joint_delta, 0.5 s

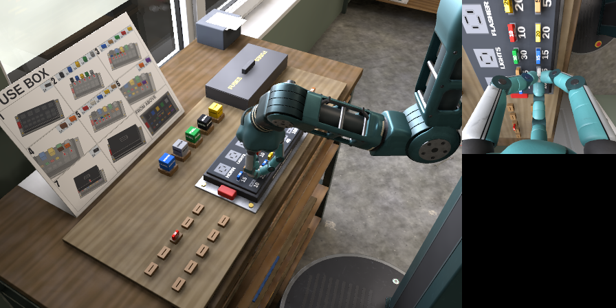R joints -18 -10 120 -33 -86 -127, 359 26 67, 1 0 -100, -77 64 0, 2, tips 0 -9 152, 9 5 151, -8 4 152. Torso joints 750. Base. Camera 192 638 756, 25 -66 -71, -94 -35 -1

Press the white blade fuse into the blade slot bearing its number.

R505499473504525512498t500514492i483489489m516490489 B500500500
